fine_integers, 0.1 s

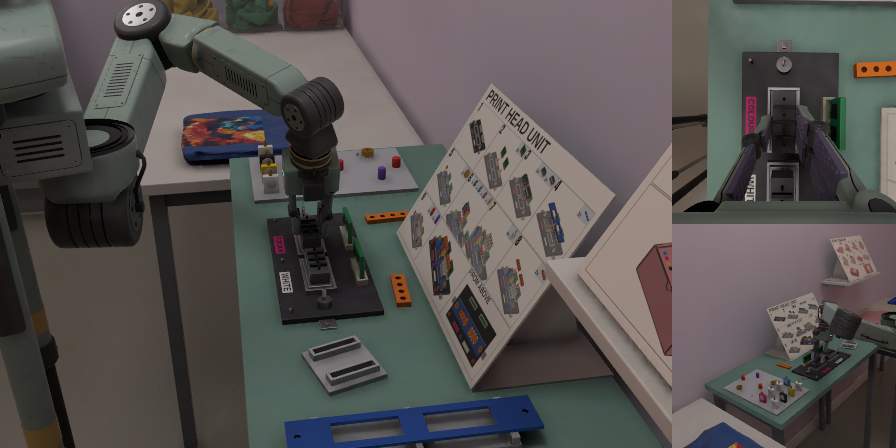R 558 58 54, 8 34 -94, 97 -23 0, 29. Base. Camera 182 -994 644, 33 82 -47, 93 -38 -1
55771,5798,5356,-22690,-17962,-4078,2921,0,0,0

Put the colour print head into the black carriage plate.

55770,5808,5351,-22684,-17958,-4072,3941,-21,7,0
